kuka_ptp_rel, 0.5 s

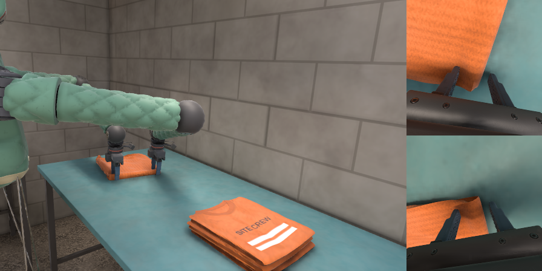R joints 84 25 -105 96 -97 66 -97, 763 27 824, 1 11 -99, -19 -98 -11, 56. L joints 89 33 -115 124 73 -75 83, 560 67 825, 2 10 -100, -20 -98 -10, 56. Torso joints 699. Base. Camera -23 -1188 1343, 66 72 -22, 75 -66 6

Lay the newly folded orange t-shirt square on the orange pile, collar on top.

R: PTP_REL {A1 -0.32, A2 -0.12, A3 -0.12, A4 -0.26, A5 -0.25, A6 -0.23, A7 -0.05}
L: PTP_REL {A1 -0.46, A2 0.02, A3 -0.21, A4 -0.29, A5 -0.53, A6 0.23, A7 -0.09}
